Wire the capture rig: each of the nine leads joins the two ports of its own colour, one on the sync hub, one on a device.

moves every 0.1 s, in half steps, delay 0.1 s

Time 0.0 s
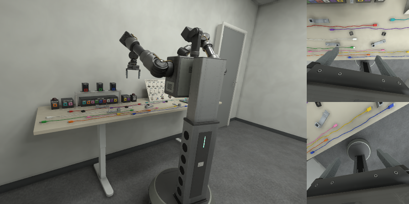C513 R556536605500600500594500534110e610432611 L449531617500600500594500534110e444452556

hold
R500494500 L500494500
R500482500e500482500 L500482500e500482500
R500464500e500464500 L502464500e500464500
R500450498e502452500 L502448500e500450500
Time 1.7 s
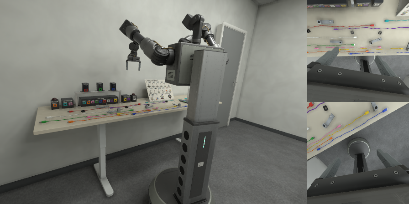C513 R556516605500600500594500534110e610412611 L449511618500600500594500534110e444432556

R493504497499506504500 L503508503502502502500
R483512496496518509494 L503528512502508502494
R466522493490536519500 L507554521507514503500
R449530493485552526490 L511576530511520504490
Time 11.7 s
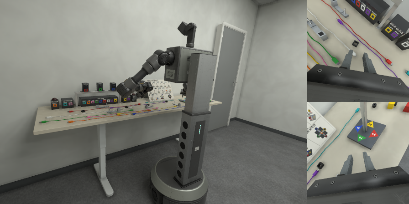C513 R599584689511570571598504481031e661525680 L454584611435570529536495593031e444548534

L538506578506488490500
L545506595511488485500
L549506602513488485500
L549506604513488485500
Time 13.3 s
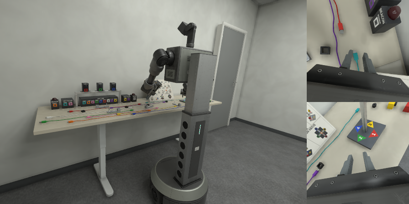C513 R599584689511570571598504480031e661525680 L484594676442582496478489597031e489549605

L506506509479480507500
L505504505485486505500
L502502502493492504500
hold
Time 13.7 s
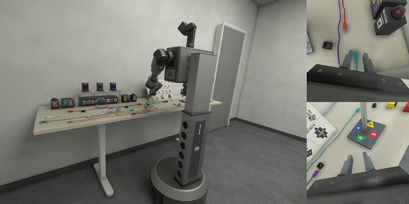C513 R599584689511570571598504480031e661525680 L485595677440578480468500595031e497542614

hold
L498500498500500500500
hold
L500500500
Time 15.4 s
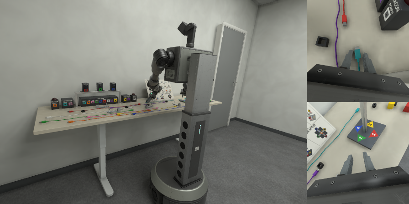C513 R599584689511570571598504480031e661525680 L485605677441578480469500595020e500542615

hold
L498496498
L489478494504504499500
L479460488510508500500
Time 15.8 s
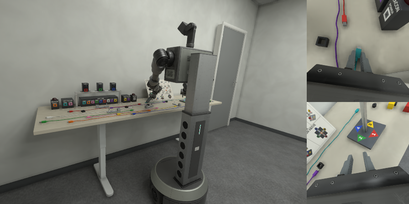C513 R599584689511570571598504480031e661525680 L485604677440578480469500595016e498543613

L460450476520514498500
L443446465526520496500
L429444454526520496500
L424440451524520499500
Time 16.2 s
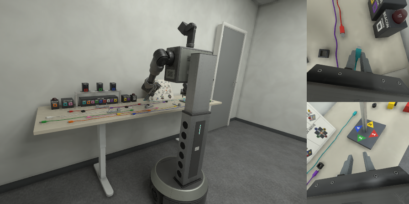C513 R599584689511570571598504481031e661525680 L476594672441581499480487597016e479552597

L421440450520516500500e425524410
R496500501 L423442447515512501500
R475502506498504502500 L420448444508508500500
R447504510497506503500 L417456440504506501500
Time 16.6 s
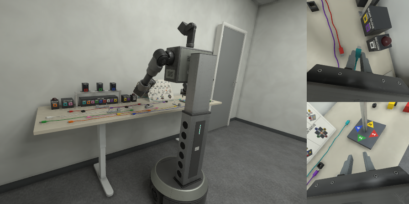C513 R599584689511570571598504480031e660526680 L461582661442580516490474596016e466556580

R417506514495508507500 L415466439500502502500
R396506519496506511500 L413472437497500503500
R386506521495508513500 L412476435493496504500
R388506522495508513500 L415482437491496504500
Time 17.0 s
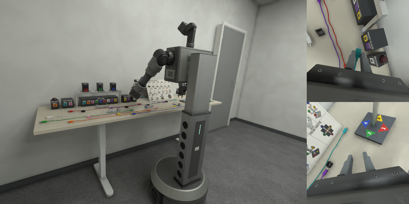C513 R581585692511573568596509475031e645536679 L444575649442580516492474596016e461558567

R388508520495508513500 L414486435491494504500
R386506523496508511500 L414488435491494504500
R386506521495512507500 L414490435491494504500
R388508520495516503500 L414492435489494505500e483496459
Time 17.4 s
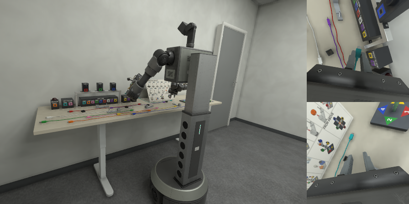C513 R559587697509576564594515468031e625544675 L426572636440579509489480597016e456557557

R392514520494522499500 L414490433487494505500e484496463
R398518520494526493500 L416490432486492503500
R412522517493528487500 L416490432484490501500
R423524515494530483500 L418490434484488501500
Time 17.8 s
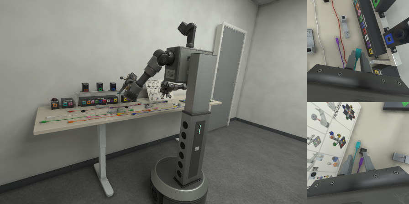C513 R537590701522579558587511453031e598548666 L409571622438578499484489598016e453556551

R441522511497526484500 L433490445484488500500
R453518508497518488500 L450492458485490499500
R475512506499510494500 L474494477
R491504504 L492498492496498501500
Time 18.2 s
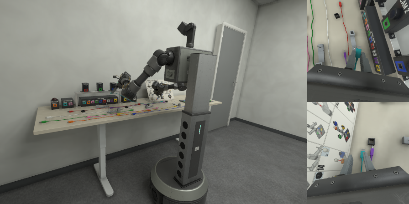C513 R526594702539578550579500439031e578544658 L396569611439578486477499597016e449553549

R500500502
hold
hold
hold
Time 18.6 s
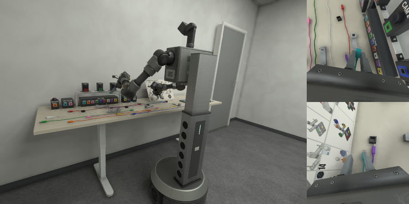C513 R525595702539578550579500438031e577544657 L396569611439578485477500597016e449553549

R515514493500506500497
R526530486500512500497
R526544486500512500500
R513546493
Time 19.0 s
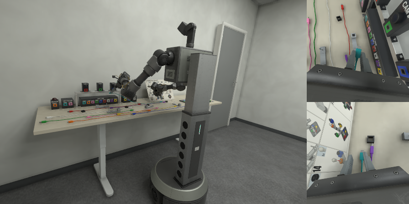C513 R528599701541578548575500434028e579546656 L396569611439578485477500597016e449553549

R503534497
R500518500
R500506500
hold
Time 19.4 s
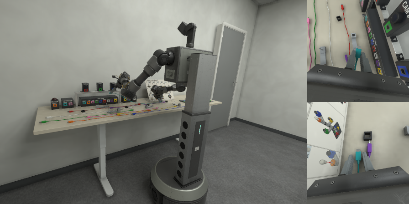C513 R529605700542577547574500433028e578547653 L396569611439578485477500597016e449553549

hold
R500500500498500500472
hold
R500500500500500500500
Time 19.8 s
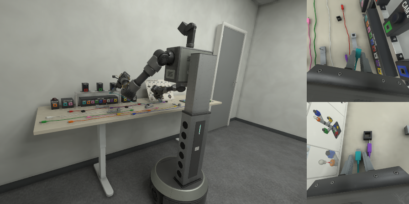C513 R529605700542578546574500433028e578547653 L396569611439578485477500597016e449553549

hold
hold
hold
R500484500500498502500
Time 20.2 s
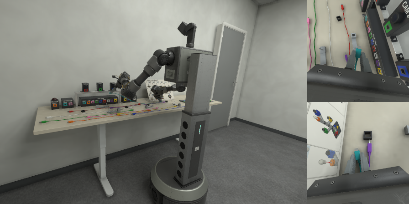C513 R529605700542578547574500433016e578547653 L396569611439578485477500597016e449553549

R498458502502496508500 L500498502502504502500
R501432504503490516500 L505498503505506503500
R509418502505480521500 L515498503505506503500
R533424501508474525500 L536496504504510501500
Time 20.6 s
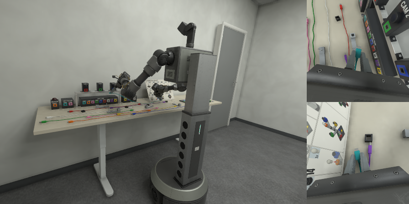C513 R529595701534580550578507437016e587547662 L396569611438577489479498598016e449554547

R563438498509468523500 L561494509506518501500
R591454494510468518500 L583494515507524503500
R605460491511472514500 L596494516509528502500
R608460491510476508500e639466545 L598496515508528500500
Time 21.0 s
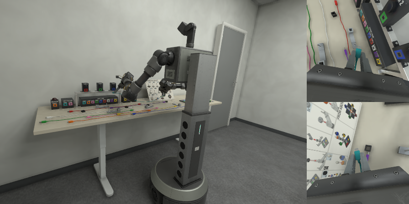C513 R542583700509580560587523456016e616545674 L409568614436577500493493600016e455558543

R608460491508480500500 L598496515508528500500
R611460492507484496500 L598496515508528500500
R611462492505486493500 L598496515508530500500e535522484
R615462491504488491500 L600496517508528498500e536520488
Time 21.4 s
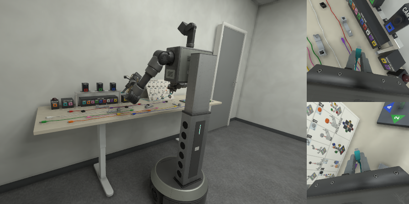C513 R564575698500576565592526470016e641536680 L429567617437576518513487598016e461562538

R614462489502490489500 L600496517508528498500e531516493
R605464491502492489500 L589496513506524499500
R582474492500496490500 L570498509502518500500
R553482497498498492500 L544498507500510498500
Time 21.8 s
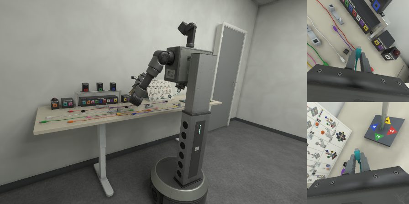C513 R586568696500575566595520477016e661528679 L448566620442575532530483594016e466565538

R524492499499500494500 L521500504
hold
hold
L498500500
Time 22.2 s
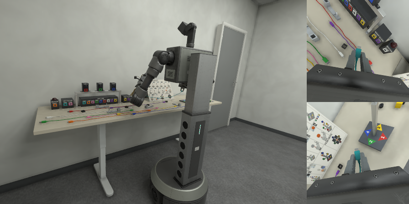C513 R591566696502575566596517477016e663527678 L452566621444575534533483593016e468566539

hold
hold
hold
B500500501
B500500505
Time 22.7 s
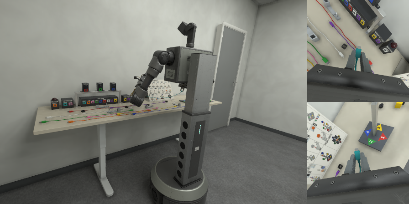C513 R591566696502575566596517477016e663527678 L452566621443575534533483593016e468566539

B499500512
B498500520
B498500527
R498498498 L499500496 B498500533
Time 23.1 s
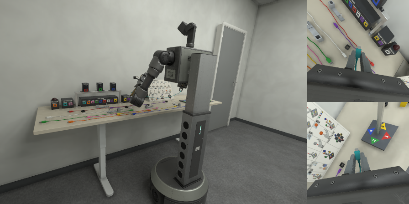C513 R584566696499575566597517482016e657527682 L450566614442575531528483594016e469566533

B497500539
B496500546
L500500498 B495500552
B495500558
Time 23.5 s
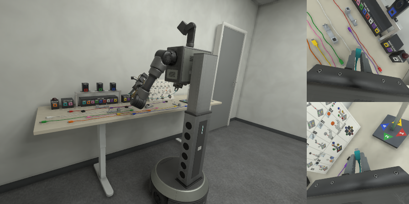C513 R567566695491575565598517494016e641527690 L444566596438575523516483597016e474566518

R498500498 B495500563
B495500568
R498500500 B494500572
B494500577
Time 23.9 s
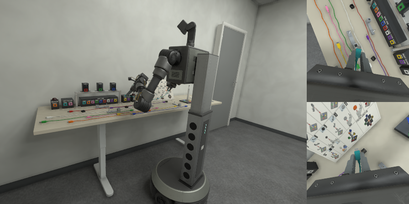C513 R542566688478575562598517513016e615527698 L440566568435575511497483599016e485566497

L502498498 B494500579
B493499582
L500500498 B493499585
B493499587
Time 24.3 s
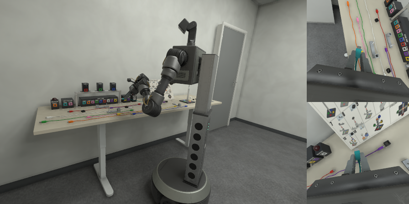C513 R514566674464575555592517536016e583527701 L444566533434575495474483595016e503566475

B493499588
R500500498 B492499589
R500500498500498500500 B493499588
B493499587
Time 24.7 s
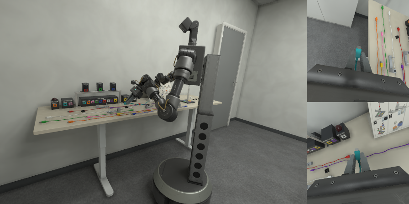C513 R488566652451575544579517558016e548527696 L456566498438575479450483585016e529566456

B493499587
B493499584
B494499582
B494499579
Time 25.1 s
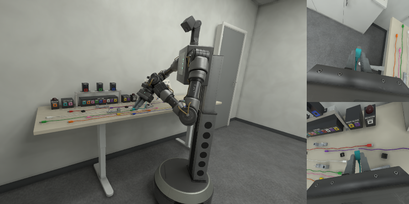C513 R469566625442575531562517577016e516527682 L476566468445575464431483570016e557566445

B494499575
R500498502 B494499573
R502498502 B494499568
B495500564
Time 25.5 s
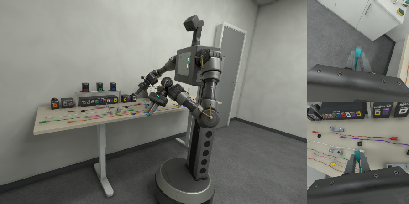C513 R459566599437575518545517588016e493527665 L499566447454575453418483554016e582566442

B496500558
L498500502 B496500552
R498500502 B496500547
B497500541
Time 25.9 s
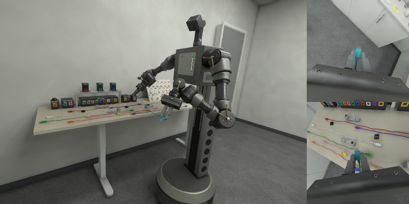C513 R455566579435575508531517594016e478527649 L518566435462575447410483541016e601566443

L500498500 B498500534
B498500527
R500502502500502500500 B498500520
B499500513
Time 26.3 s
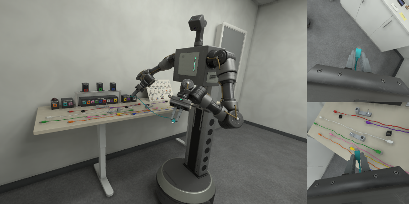C513 R454566568434575503523517596016e472527640 L529566429466575444407483533016e611566445

R500500502 L498498502
hold
hold
hold
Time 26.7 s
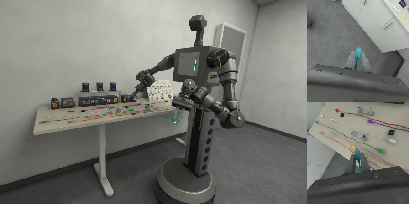C513 R454566567434575502522517596016e471527639 L530566429467575443407483532016e612566445

hold
hold
hold
hold
